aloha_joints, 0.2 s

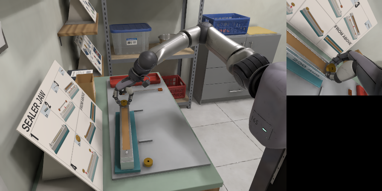R joints 152 73 21 114 70 53 -125, 494 -315 90, -1 -1 -100, 98 -20 0, 22, tips 13 22 104, 20 55 105, 6 57 105, -8 36 47. Torso joints 705. Base. Camera 525 413 544, -13 -85 -51, -99 16 -1
[2.658, 1.280, 0.371, 1.994, 1.224, 0.919, -2.179, 0.27, 0.013, 0.022, 0.104, 0.020, 0.055, 0.105, 0.006, 0.057, 0.105, -0.008, 0.036, 0.047, 0.705, 0.000, 0.000, 0.000]

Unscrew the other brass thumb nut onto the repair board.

[2.653, 1.272, 0.374, 1.997, 1.208, 0.929, -2.128, 0.10, 0.013, 0.023, 0.104, 0.020, 0.055, 0.105, 0.006, 0.056, 0.105, -0.008, 0.036, 0.047, 0.705, 0.000, 0.000, 0.000]
